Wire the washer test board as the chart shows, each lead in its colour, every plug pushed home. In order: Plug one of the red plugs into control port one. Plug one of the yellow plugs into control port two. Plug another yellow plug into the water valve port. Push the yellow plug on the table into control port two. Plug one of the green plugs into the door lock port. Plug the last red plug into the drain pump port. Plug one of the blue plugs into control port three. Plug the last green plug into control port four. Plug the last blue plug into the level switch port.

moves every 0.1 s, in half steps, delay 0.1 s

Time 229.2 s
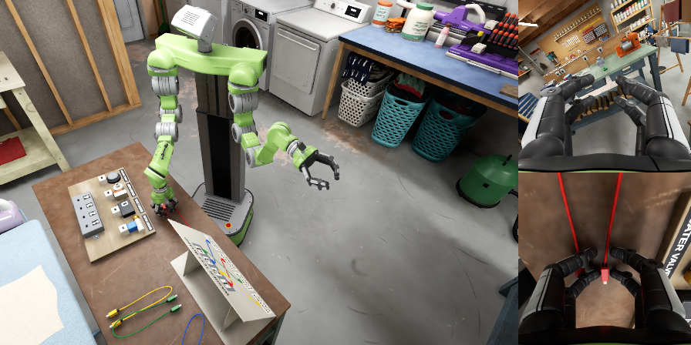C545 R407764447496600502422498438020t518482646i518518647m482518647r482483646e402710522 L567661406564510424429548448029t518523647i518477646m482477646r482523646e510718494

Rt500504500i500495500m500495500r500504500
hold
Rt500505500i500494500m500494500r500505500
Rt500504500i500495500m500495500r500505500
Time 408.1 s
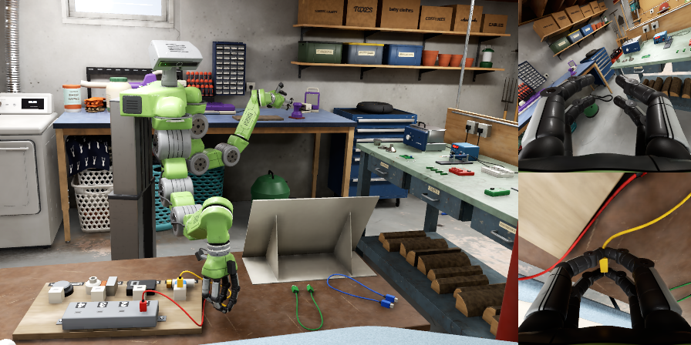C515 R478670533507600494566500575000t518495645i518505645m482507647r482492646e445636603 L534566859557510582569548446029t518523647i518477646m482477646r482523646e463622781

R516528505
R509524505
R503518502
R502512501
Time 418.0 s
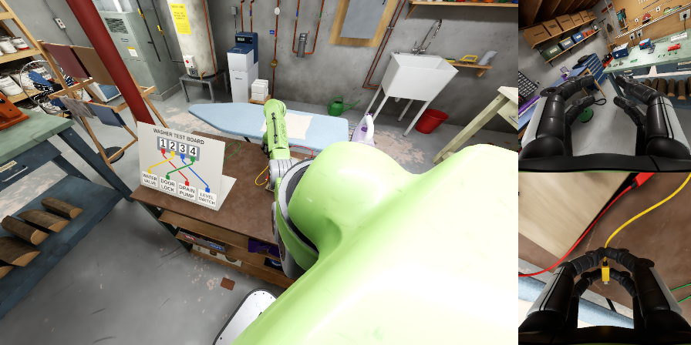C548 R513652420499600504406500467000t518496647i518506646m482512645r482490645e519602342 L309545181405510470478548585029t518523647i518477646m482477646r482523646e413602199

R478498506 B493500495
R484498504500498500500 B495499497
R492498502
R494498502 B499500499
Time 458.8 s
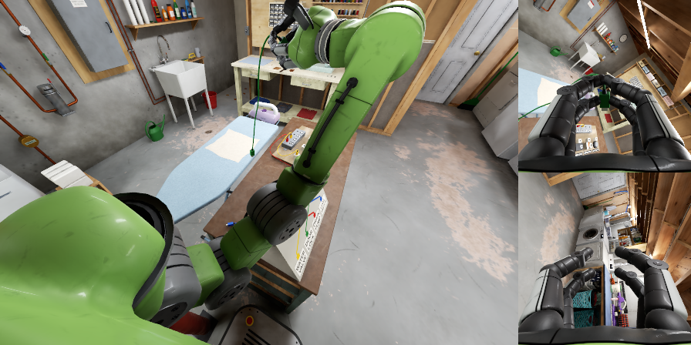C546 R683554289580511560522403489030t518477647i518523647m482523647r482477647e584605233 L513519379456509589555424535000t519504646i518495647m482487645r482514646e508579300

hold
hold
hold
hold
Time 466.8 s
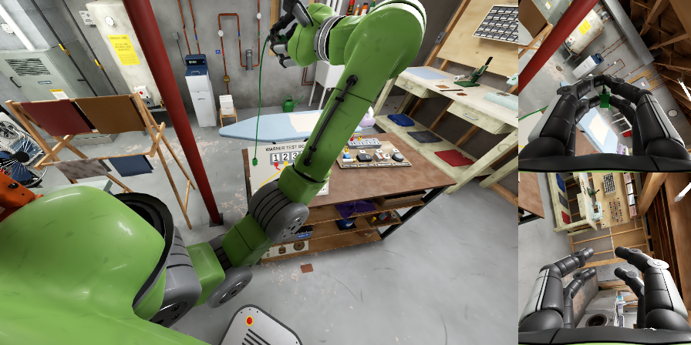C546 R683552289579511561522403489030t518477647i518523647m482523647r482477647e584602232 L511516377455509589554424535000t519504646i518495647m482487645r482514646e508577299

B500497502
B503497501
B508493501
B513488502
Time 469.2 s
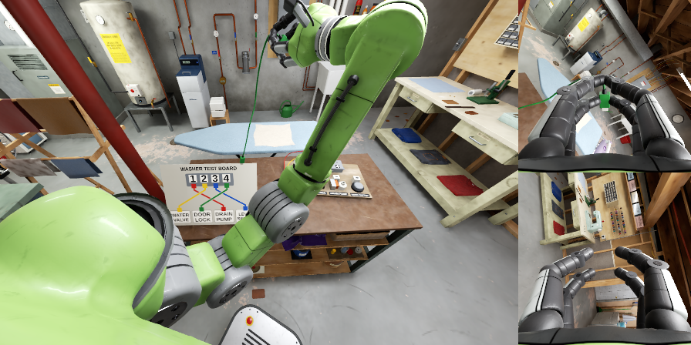C546 R689554291579511561522403489030t518477647i518523647m482523647r482477647e591603234 L517518378454509588554424536000t519504646i518495647m482487645r482514646e514579300

B543460508
B540463507
B537466507
B533469507
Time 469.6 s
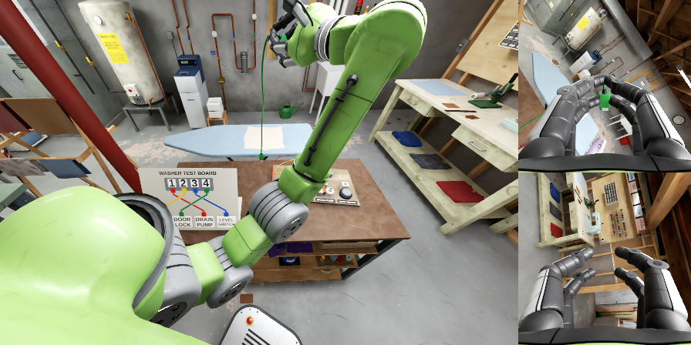C546 R689552292579511561522403489030t518477647i518523647m482523647r482477647e590602235 L518517379455509589554424536000t519504646i518495647m482487645r482514646e514578301

B529473506
B525477504
B520481503
B515486503
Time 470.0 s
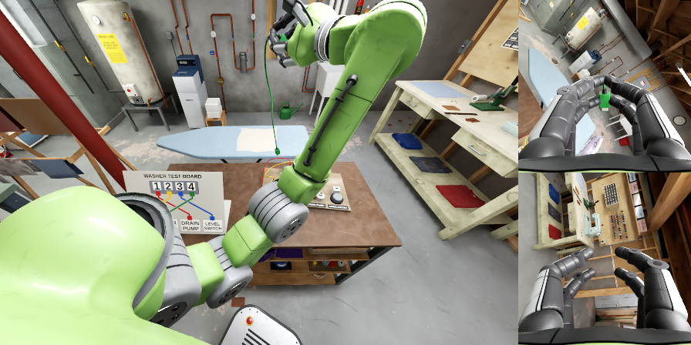C546 R686554285580511560522403489030t518477647i518523647m482523647r482477647e586603229 L516518374456509589555424535000t519504646i518495647m482487645r482514646e511579296

B511490502
B506494501
hold
hold
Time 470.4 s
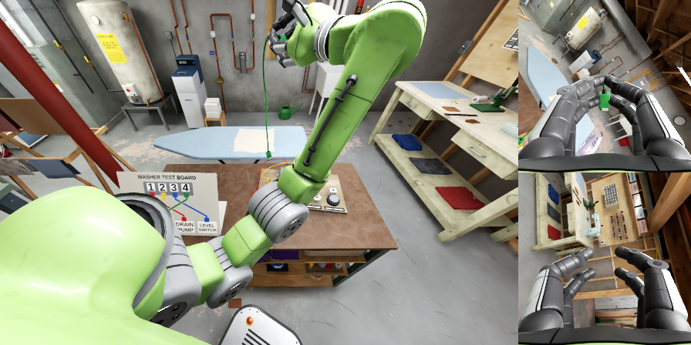C546 R683550286579511560522403489030t518477647i518523647m482523647r482477647e584600229 L512515374455509589555424535000t519504646i518495647m482487645r482514646e508576296

hold
hold
hold
hold
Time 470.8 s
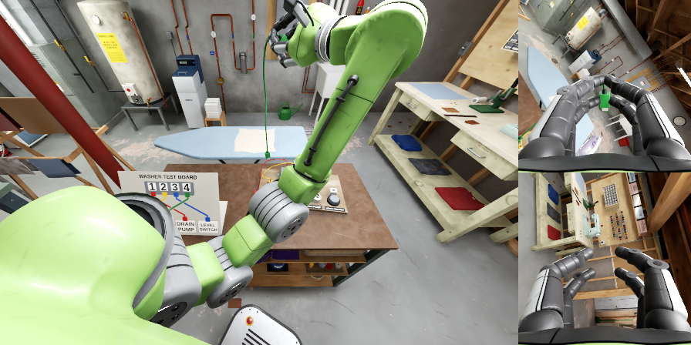C546 R687554284579511560522403489030t518477647i518523647m482523647r482477647e588604228 L516519373455509589555424535000t519504646i518495647m482487645r482514646e513580295

hold
hold
hold
hold
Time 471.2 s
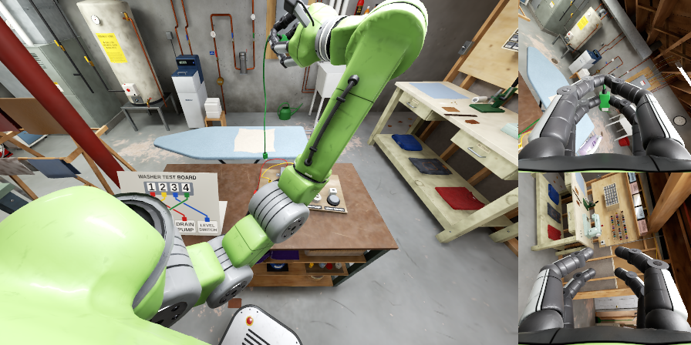C546 R683550286579511560522403489030t518477647i518523647m482523647r482477647e584600229 L513515374455509589555424535000t519504646i518495647m482487645r482514646e509576296

hold
hold
hold
hold
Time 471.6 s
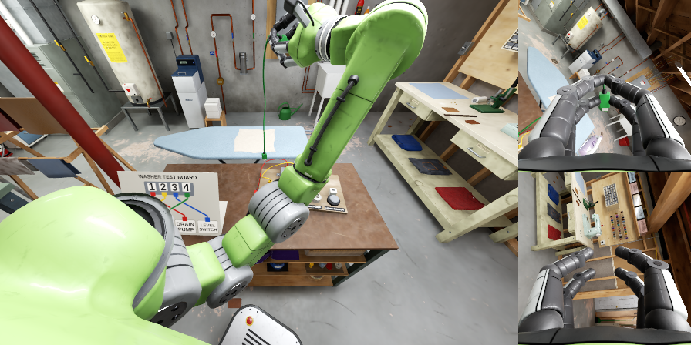C546 R687555284579511560522403489030t518477647i518523647m482523647r482477647e588604227 L516519372455509589555424535000t519504646i518495647m482487645r482514646e513580294

hold
hold
hold
hold
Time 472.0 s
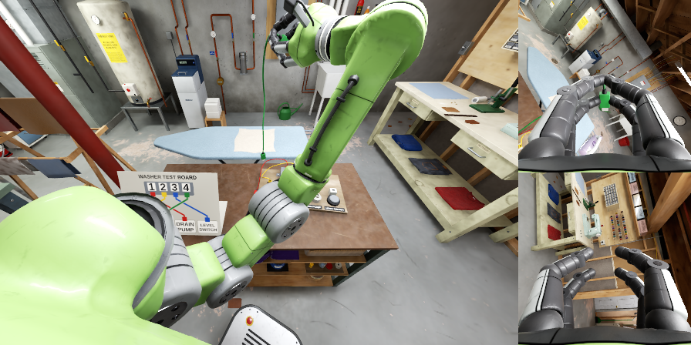C546 R686554284579511560522403489030t518477647i518523647m482523647r482477647e588604227 L516519372455509589555424535000t519504646i518495647m482487645r482514646e512580294

hold
hold
hold
hold
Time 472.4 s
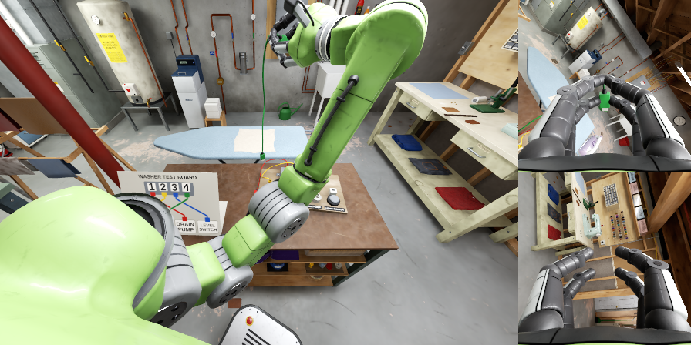C546 R687554284579511560522403489030t518477647i518523647m482523647r482477647e588604227 L516519372455509589555424535000t519504646i518495647m482487645r482514646e512580294

hold
hold
hold
hold
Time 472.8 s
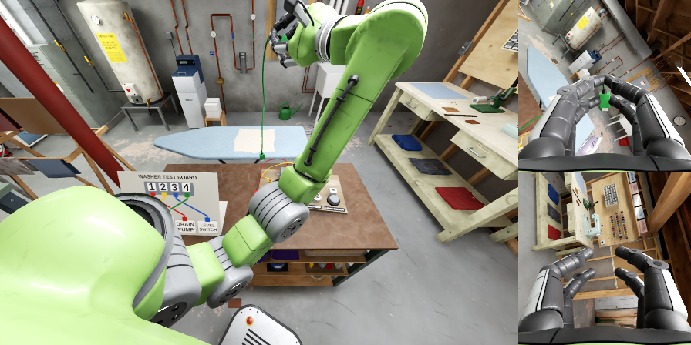C546 R686554284579511560522403489030t518477647i518523647m482523647r482477647e588604227 L516519372455509589555424535000t519504646i518495647m482487645r482514646e512580294

hold
hold
hold
hold
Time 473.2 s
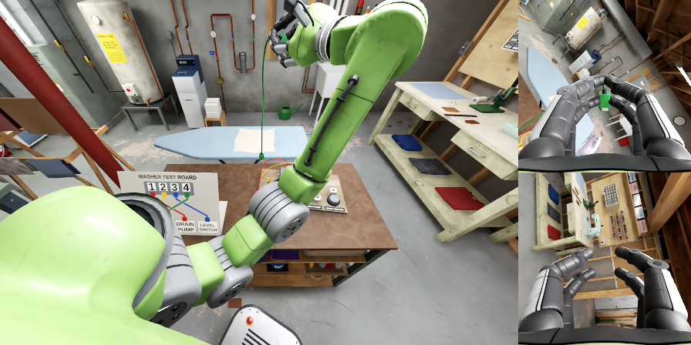C546 R686554284579511560522403489030t518477647i518523647m482523647r482477647e588604227 L516519372455509589555424535000t519504646i518495647m482487645r482514646e512580294

hold
hold
hold
hold
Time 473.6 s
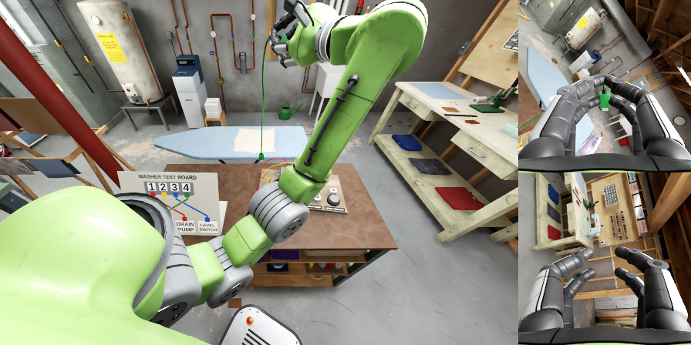C546 R686554284579511560522403489030t518477647i518523647m482523647r482477647e588604227 L516519372455509589555424535000t519504646i518495647m482487645r482514646e512580294

hold
hold
hold
hold
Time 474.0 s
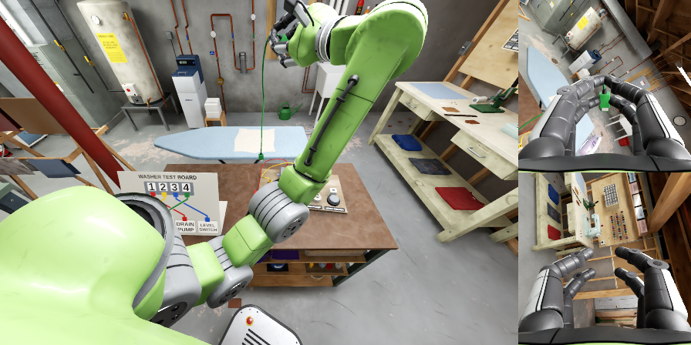C546 R686554284579511560522403489030t518477647i518523647m482523647r482477647e588604227 L516519372455509589555424535000t519504646i518495647m482487645r482514646e512580294

hold
hold
hold
hold
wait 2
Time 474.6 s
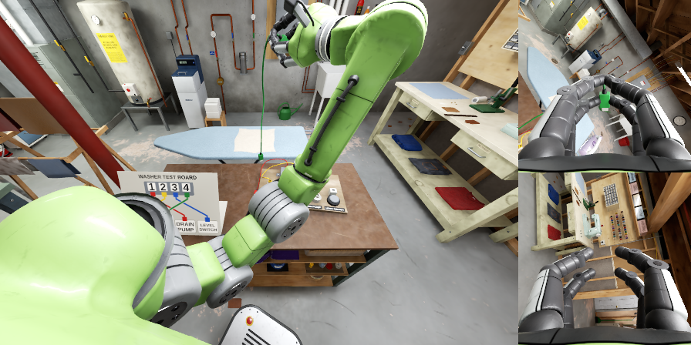C546 R686554284579511560522403489030t518477647i518523647m482523647r482477647e588604227 L516519372455509589555424535000t519504646i518495647m482487645r482514646e512580294

hold
hold
hold
hold
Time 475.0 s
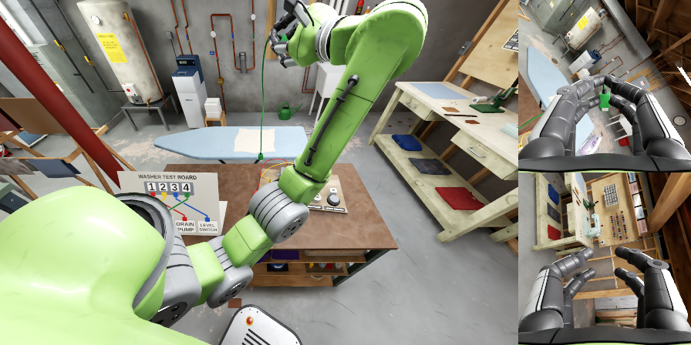C546 R686554284579511560522403489030t518477647i518523647m482523647r482477647e588604227 L516519372455509589555424535000t519504646i518495647m482487645r482514646e512580294

hold
hold
hold
hold
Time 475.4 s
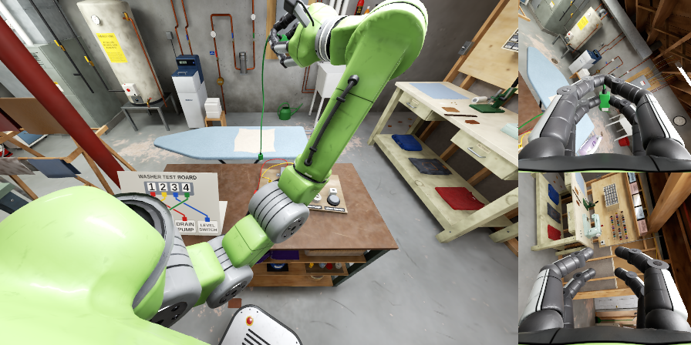C546 R686554284579511560522403489030t518477647i518523647m482523647r482477647e588604227 L516519372455509589555424535000t519504646i518495647m482487645r482514646e512580294

hold
hold
hold
hold
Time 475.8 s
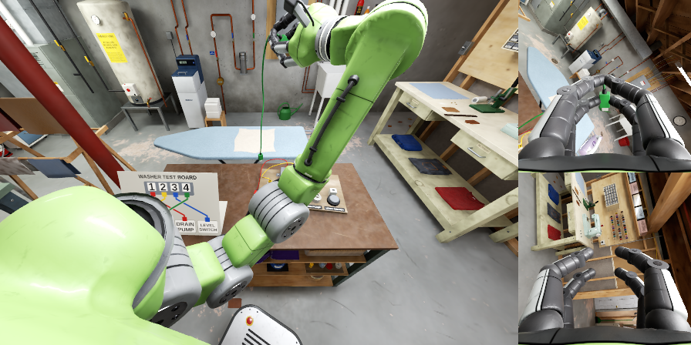C546 R686554284579511560522403489030t518477647i518523647m482523647r482477647e588604227 L516519372455509589555424535000t519504646i518495647m482487645r482514646e512580294

hold
hold
hold
hold
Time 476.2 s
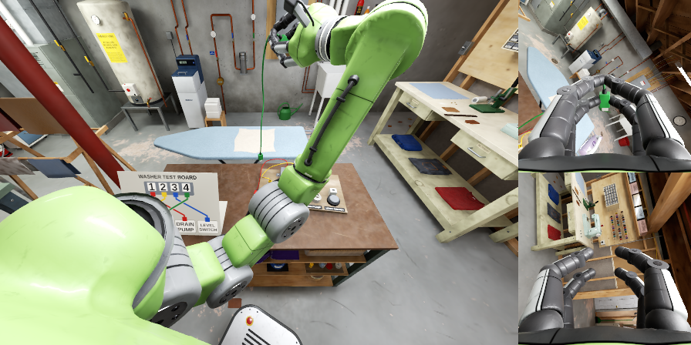C546 R686554284579511560522403489030t518477647i518523647m482523647r482477647e588604227 L516519372455509589555424535000t519504646i518495647m482487645r482514646e512580294

hold
hold
hold
hold
hold
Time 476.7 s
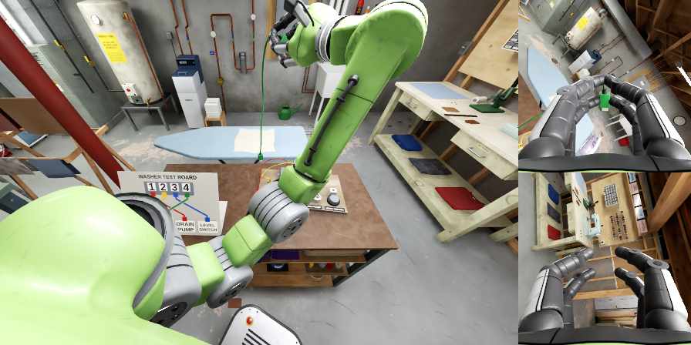C546 R686554284579511560522403489030t518477647i518523647m482523647r482477647e588604227 L516519372455509589555424535000t519504646i518495647m482487645r482514646e512580294

hold
hold
hold
hold
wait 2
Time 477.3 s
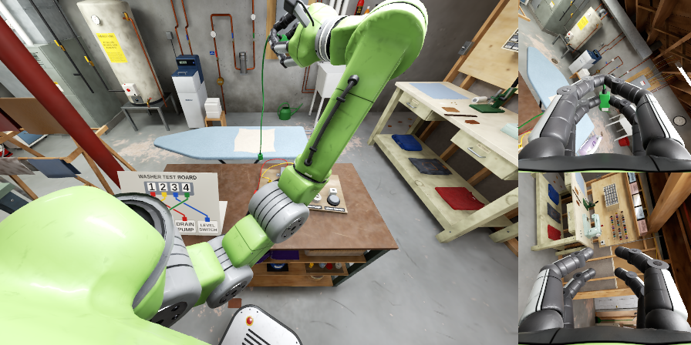C546 R686554284579511560522403489030t518477647i518523647m482523647r482477647e588604227 L516519372455509589555424535000t519504646i518495647m482487645r482514646e512580294

hold
hold
hold
hold
hold
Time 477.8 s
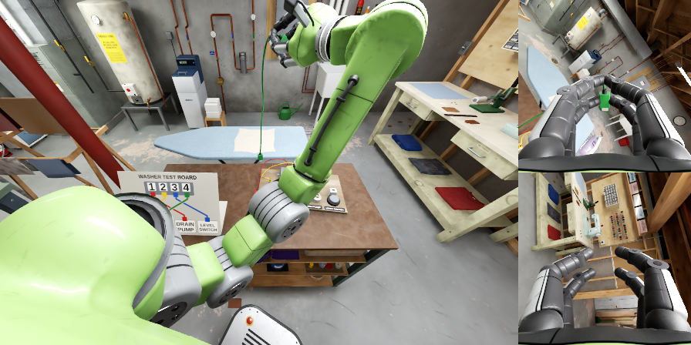C546 R686554284579511560522403489030t518477647i518523647m482523647r482477647e588604227 L516519372455509589555424535000t519504646i518495647m482487645r482514646e512580294

hold
hold
hold
hold
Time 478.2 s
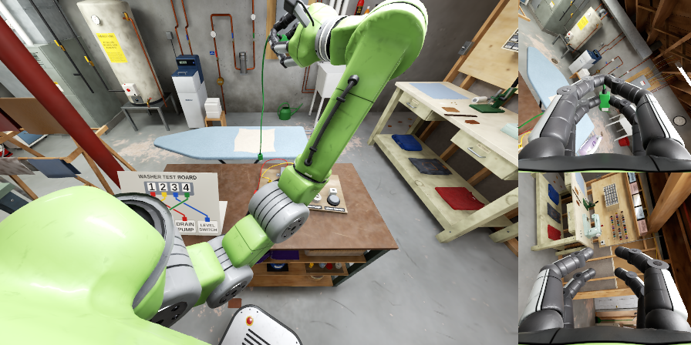C546 R686554284579511560522403489030t518477647i518523647m482523647r482477647e588604227 L516519372455509589555424535000t519504646i518495647m482487645r482514646e512580294

hold
hold
hold
hold
hold
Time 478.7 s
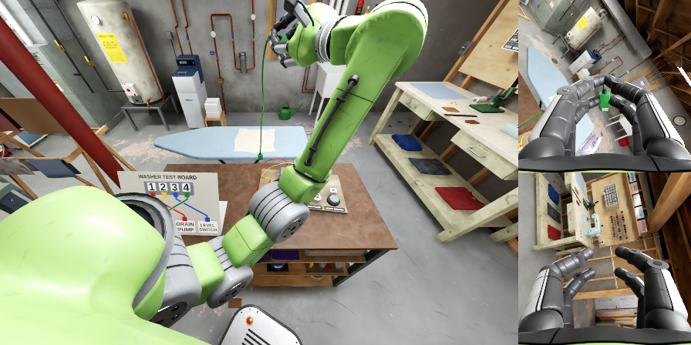C546 R686554284579511560522403489030t518477647i518523647m482523647r482477647e588604227 L516519372455509589555424535000t519504646i518495647m482487645r482514646e512580294

L488512494
L480528490
L470544486
L464558482
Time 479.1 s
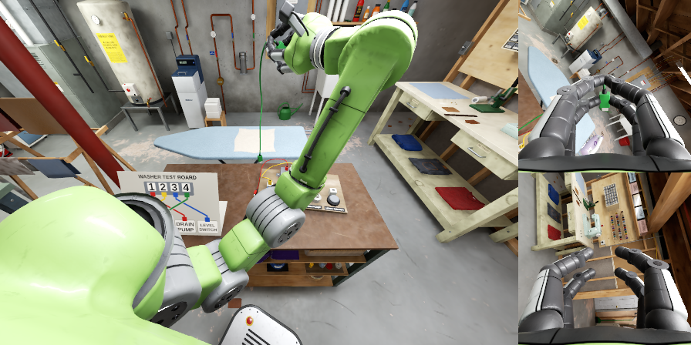C546 R683550286579511560522403489030t518477647i518523647m482523647r482477647e585600229 L510520373456509589555424535000t519504646i518495647m482487645r482514646e506582295

L462574482
L464586482
L464594482
L462598480
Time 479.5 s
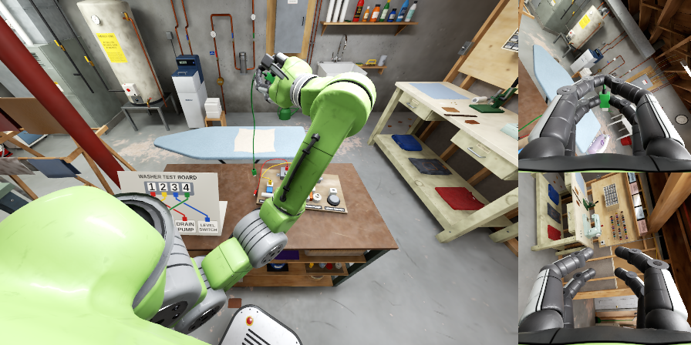C546 R687554284579511560522403489030t518477647i518523647m482523647r482477647e588604227 L506543367456508590555424534000t519504646i518495647m482487645r482514646e500603287

L464600482
L466600482
L468602484
L470602486
